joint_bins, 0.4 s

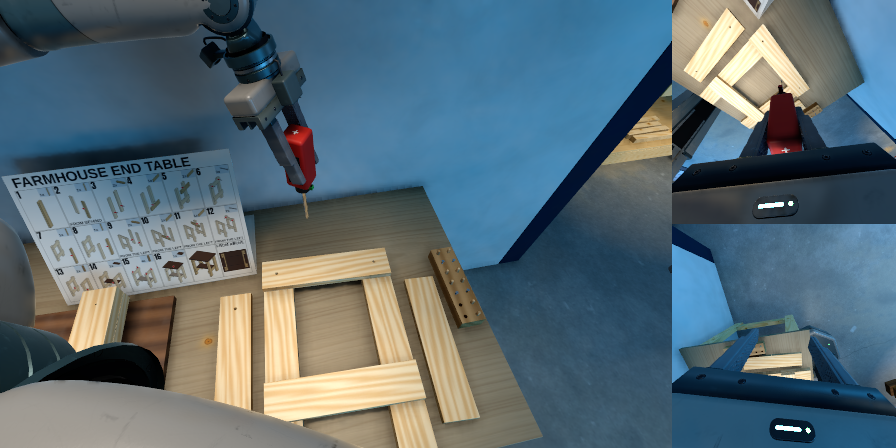R joints 63 69 -51 124 -91 107 129, 470 -400 371, 0 -1 -100, -98 -21 0, 94. L joints 99 57 -92 122 105 -76 -30, 502 211 411, 0 -31 -95, 100 -7 2, 42. Torso joints 804. Base. Head 19 53. Camera 126 24 801, 57 19 -80, 32 -95 0

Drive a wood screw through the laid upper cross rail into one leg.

127 128 128 128 127 127 128 186 112 81 117 117 98 148 168 63 130 128 128 128 128 128
